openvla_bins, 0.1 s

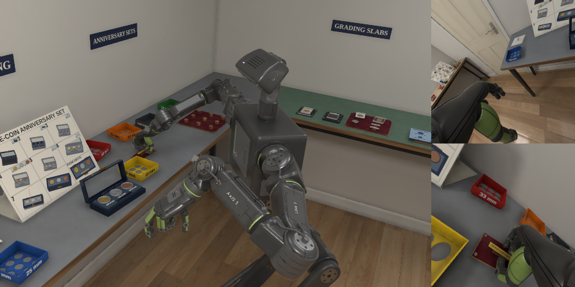R -334 40 1957, -7 89 45, -87 -27 40, 11, tips 18 28 107, 17 66 109, 6 43 75, -10 40 66, -22 39 59. L -130 237 1166, -6 89 45, 97 -5 23, 77, tips 15 -1 125, 24 -93 125, 6 -93 126, -10 -40 66, -22 -39 60. Base. Camera 944, 6 -89 -45

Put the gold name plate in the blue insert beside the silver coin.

128 128 127 128 128 128 30 128 128 128 128 127 127 128 128 128 128 128 128 128 128 128 128 128 128 128 128 128 203 128 128 128 128 128 128 128 128 128 128 128 128 128 128 128 128 128 128
